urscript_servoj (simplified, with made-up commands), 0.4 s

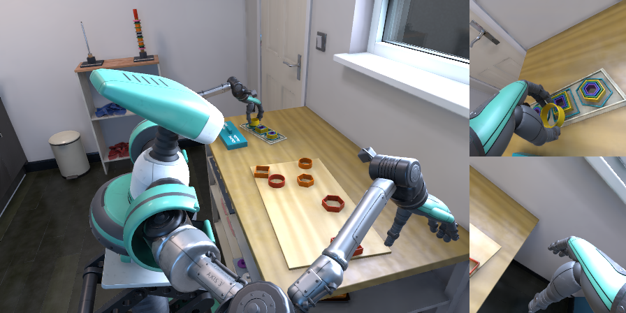R joints 120 71 -79 98 -99 80 -152, 591 -349 194, 0 0 -100, 100 -1 0, 96, tips 15 -12 123, 21 106 124, 4 106 125, -13 107 122, -28 104 102. L joints 108 88 -83 79 77 -64 20, 544 625 77, -1 -2 -100, -89 -46 1, 43, tips 15 -16 124, 24 -74 125, 6 -75 125, -10 -40 64, -21 -39 57. Torso joints 131. Base. Camera 115 -746 696, 20 84 -50, 97 -25 -5
right: servoj([2.0947, 1.2309, -1.3818, 1.7096, -1.7340, 1.3961, -2.6537])
right: rq_move(0)
right: set_thumb([0.015, -0.012, 0.123])
right: set_index([0.021, 0.106, 0.124])
right: set_middle([0.004, 0.106, 0.125])
right: set_ring([-0.013, 0.107, 0.122])
right: set_little([-0.028, 0.104, 0.102])
left: servoj([1.8799, 1.5326, -1.4491, 1.3736, 1.3426, -1.1127, 0.3570])
left: rq_move(140)
left: set_thumb([0.015, -0.016, 0.124])
left: set_index([0.024, -0.074, 0.125])
left: set_middle([0.006, -0.075, 0.125])
left: set_ring([-0.010, -0.040, 0.064])
left: set_little([-0.021, -0.039, 0.057])
set_torso([0.131])
set_base([0.000, 0.000, 0.0000])

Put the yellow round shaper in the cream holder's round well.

right: servoj([2.0954, 1.2294, -1.3815, 1.7071, -1.7336, 1.3971, -2.6548])
left: servoj([2.0206, 1.3953, -1.6370, 0.9965, 1.4751, -1.0266, 0.1257])
left: rq_move(146)
left: set_thumb([0.015, -0.017, 0.124])
left: set_index([0.024, -0.073, 0.125])
left: set_middle([0.006, -0.074, 0.125])
set_base([0.000, 0.000, -0.0002])
